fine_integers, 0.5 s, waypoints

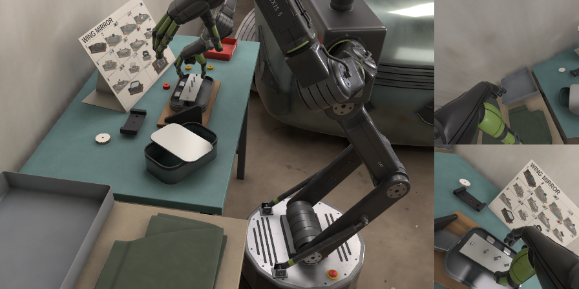R 443 -223 931, -1 -1 -100, 97 -25 -1, 63, tips 15 8 124, 24 86 125, 7 86 126, -10 40 66, -21 39 60. L 459 382 1353, 0 0 -100, -100 0 0, 96, tips 15 12 123, 21 -106 124, 4 -106 125, -13 -107 122, -28 -104 102. Base. Camera 474 1226 1791, -7 -77 -63, -100 8 1
44273,-22289,93090,-24865,-19173,273,6345,1497,776,12445,2364,8613,12530,659,8628,12551,-988,3998,6587,-2094,3938,5952,45919,38182,135299,22200,-22196,-9,9600,1510,1201,12308,2108,-10566,12424,400,-10619,12530,-1252,-10691,12154,-2810,-10439,10220,0,0,0

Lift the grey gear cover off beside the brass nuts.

44207,-22298,88949,-24923,-19213,15,6168,1497,876,12445,2361,8593,12525,659,8528,12551,-991,4001,6603,-2135,3934,5883,45931,38182,135297,22202,-22197,-6,9600,1510,1201,12308,2108,-10565,12424,400,-10618,12530,-1252,-10691,12154,-2809,-10439,10221,1,0,-1
